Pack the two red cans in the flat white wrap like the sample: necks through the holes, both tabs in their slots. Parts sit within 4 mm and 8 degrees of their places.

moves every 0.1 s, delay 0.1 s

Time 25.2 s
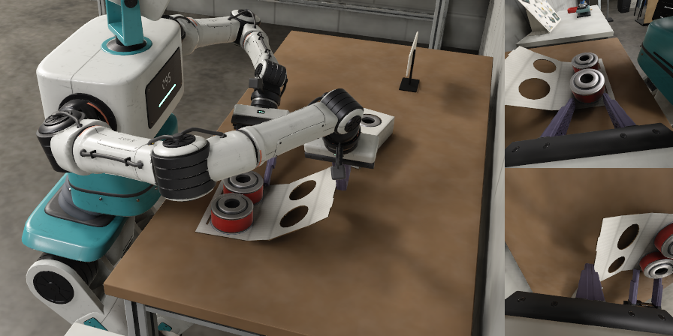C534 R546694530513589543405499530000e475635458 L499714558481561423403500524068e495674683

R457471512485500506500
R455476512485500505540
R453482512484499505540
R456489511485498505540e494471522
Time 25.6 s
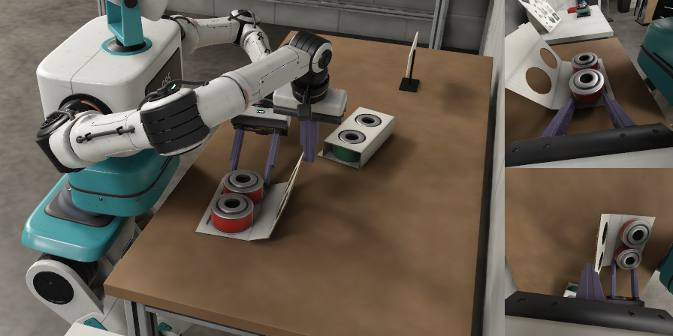C534 R525680535506598519405499532000e472616467 L499714558481561423403500524068e495674683

R474496506490497503540
R494501501494497502540
R504504499496498502540
R505505499497498502540
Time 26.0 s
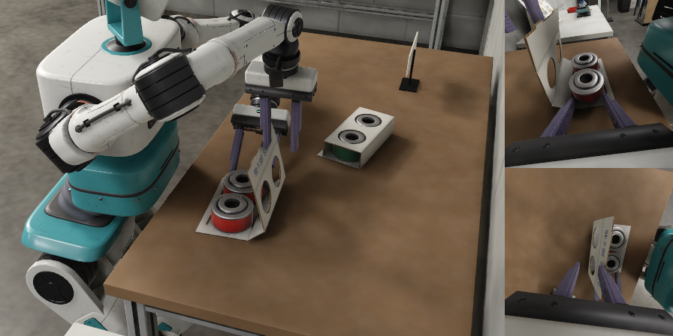C534 R516678537502600506404501528052e471611472 L499714558481561423403500524068e495674683

R505505499497498502540
R505504498497498501536
hold
R502501499499499500500
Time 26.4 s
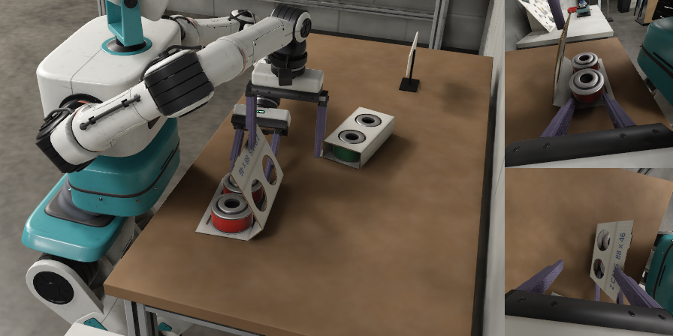C534 R518680537500600501403500526128e474612476 L499714558481561423403500524068e495674683

hold
hold
hold
R486508504
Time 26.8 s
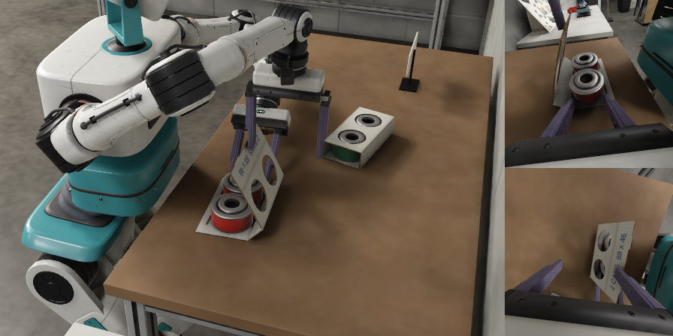C534 R518680537499600500403500525128e474612476 L499714558481561423403500524068e495674683

R472515509
R469519509500500500500
R472522508501500502500
R475527507501500504500
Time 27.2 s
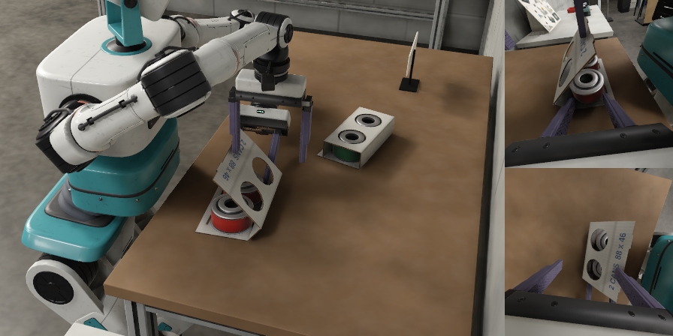C534 R507686540500600500403500525128e473612473 L499714558481561423403500524068e495674683

R478530506501500505500
R481532505501500506500e508510500
R485532504502500507492e510512501
R490526503502500509500
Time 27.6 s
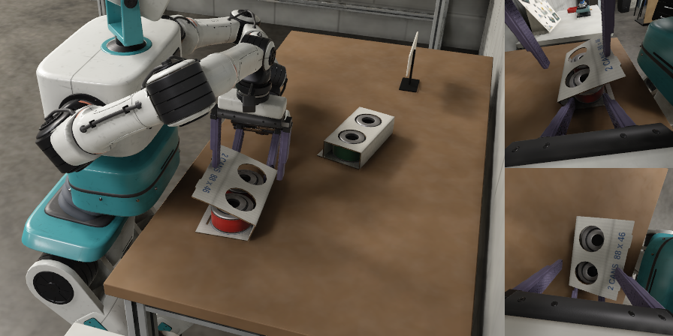C534 R498698542494600501403493525128e475615473 L499714558481561423403500524068e495674683

R494518501502500509500
R495511501502500506500
R495507501
R495508501499500497500
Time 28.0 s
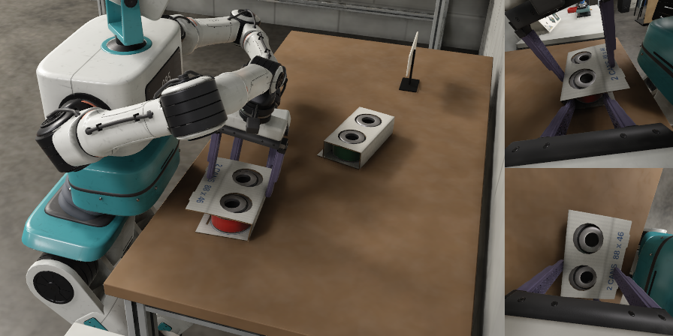C534 R494706543482598505405481525120e479621473 L499714558481561423403500524068e495674683

R497512501498500493500
R499511501498500493500
R500509500498500494496 L500515503505501499496
R500511500498500493500
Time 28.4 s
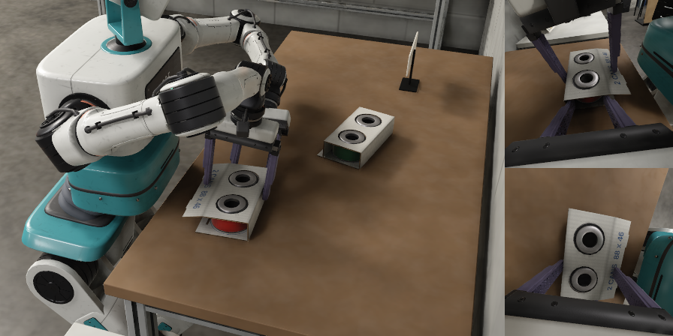C534 R493709544489599503404489525120e479619474 L499714558481561423403500524068e495673683

R500512500498500492486 L500515503504500499500
R501507499499500496500
R502502499500500501480
R502500500
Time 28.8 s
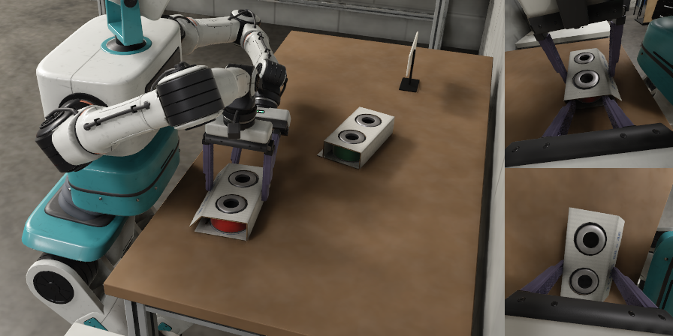C534 R493711543497600501403497525109e478617475 L499714558481561424403500525064e495674683

R503500499500499501490
R502500499500499501500
R501500500
R500503500499499499500
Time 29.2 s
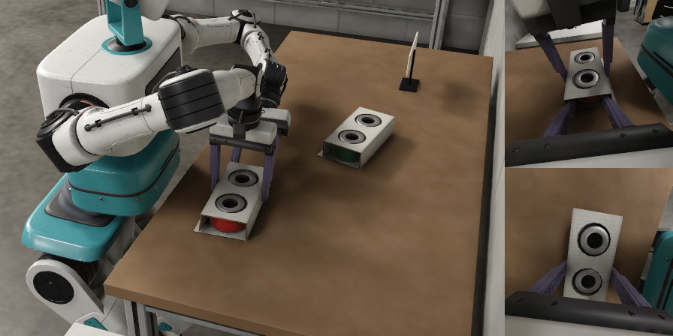C534 R495711543495600501403495526098e478618474 L499714558481561424403500525064e495674683

R499507501499499497500
R499509500499499497500
R499510500499499498496e500497506
R499510500499499499508
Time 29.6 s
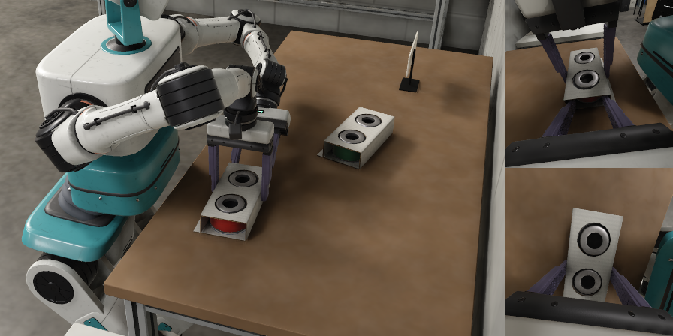C534 R495711543499600500403499526098e478617475 L499714558481562424403500525064e495673683

hold
R499509500500499500500
hold
R499507500
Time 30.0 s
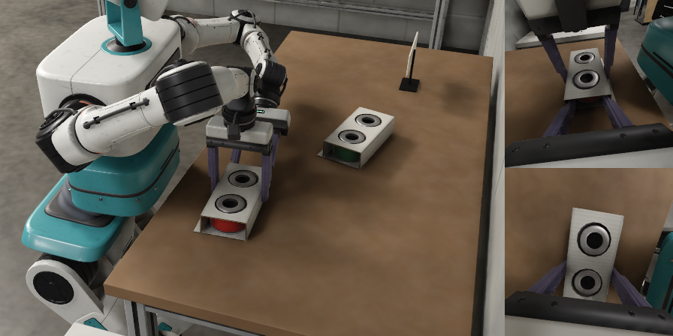C534 R495712543500600500403500526099e478616476 L499714558481561424403500525064e495674683

hold
hold
R500503500 L501506503
R501501500500499500522 L502497505
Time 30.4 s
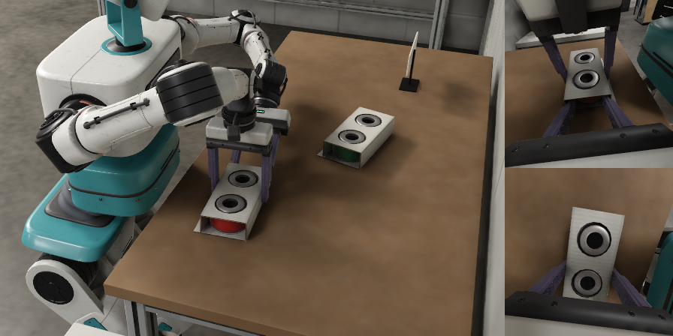C534 R495713543500600500403500525099e478616476 L499714559481562424403500525064e495674683

L504492515
R501500499 L507489525
R501498500 L506487526
R501495500 L505483521500500500540
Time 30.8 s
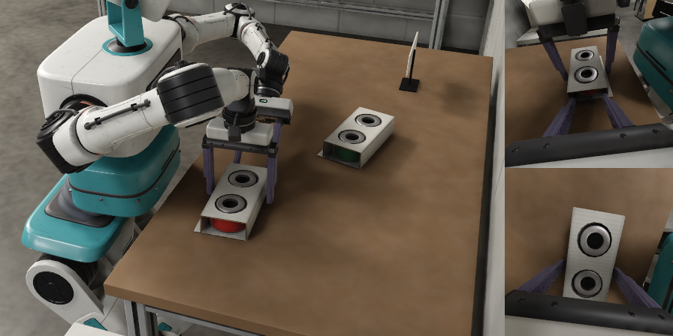C534 R495712543500600500403500525121e477616476 L502710568481564426403500525064e489669689

R501486500 L504476517500500500540
R501474500 L504470514500500500540
R500463500 L503466511500501500540
R500457500 L502467509500501501535
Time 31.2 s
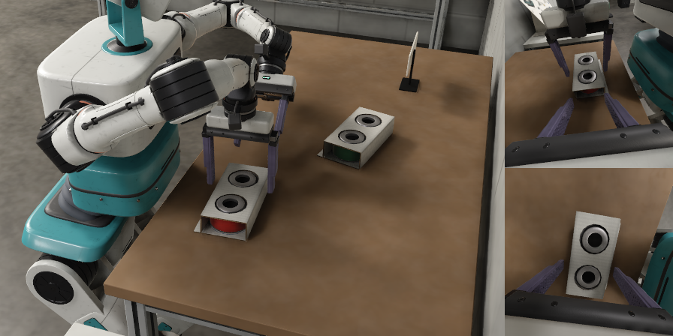C534 R495701543501600500403501525121e474613474 L503697574481564426403501525096e485663692

R500455500 L501472507
R500459500e487485501 L501479504500500500500
R500475500 L501489502
hold
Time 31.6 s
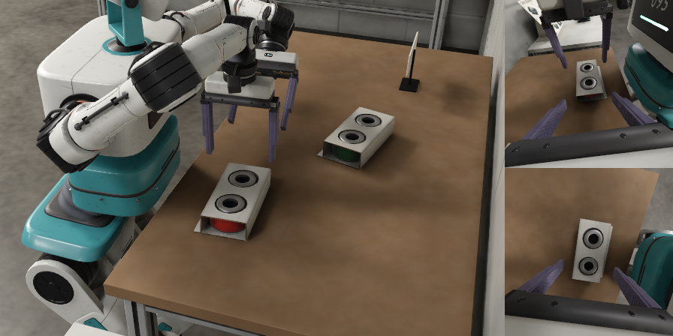C534 R495685543501600500403501525121e468607473 L504687576481564426403500525110e485661692

R500501500
hold
hold
hold
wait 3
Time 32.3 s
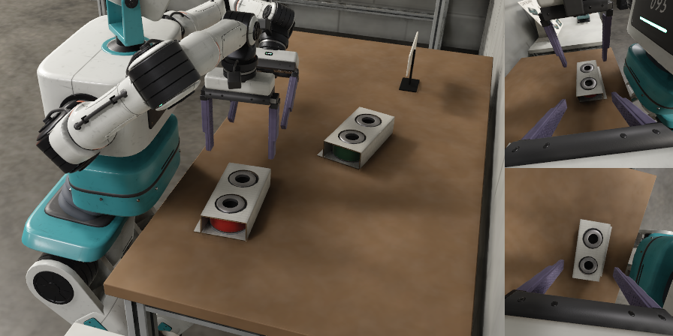C534 R495685543500600500403500525121e469607473 L504687576481564426403500525110e485661692

hold
R500501501
hold
R500500500
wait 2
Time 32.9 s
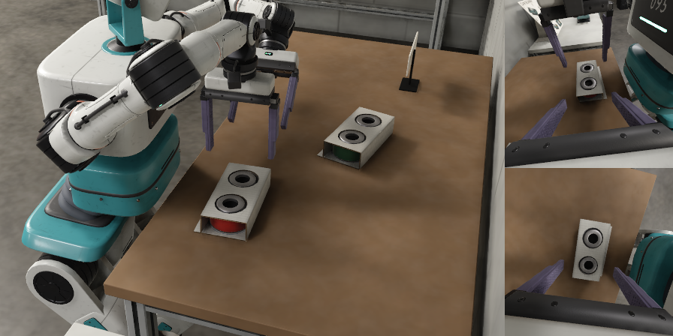C534 R495685543500600500403500525121e469607473 L504687576481564426403500525110e485661692

hold
hold
hold
hold
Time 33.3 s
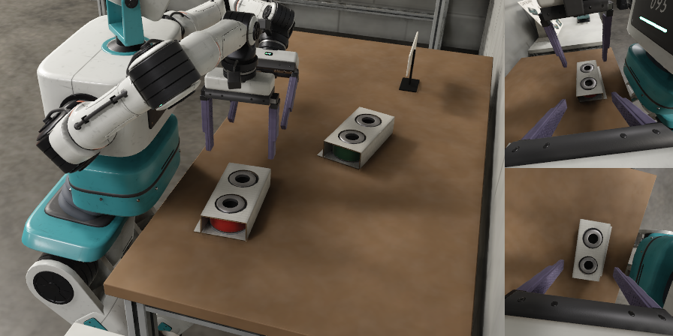C534 R495685543500600500403500525121e469607473 L504687576481564426403500525110e485661692

hold
hold
hold
hold
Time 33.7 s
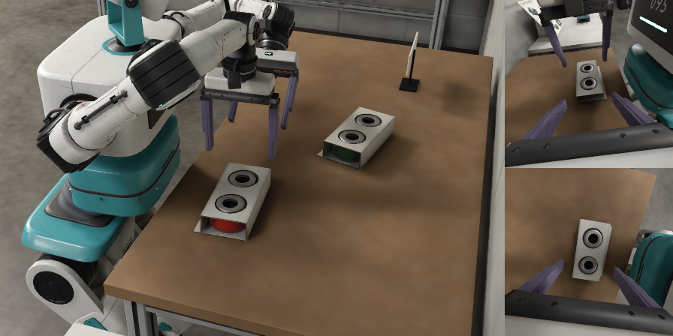C534 R495685543500600500403500525121e469607473 L504687576481564426403500525110e485661692

done
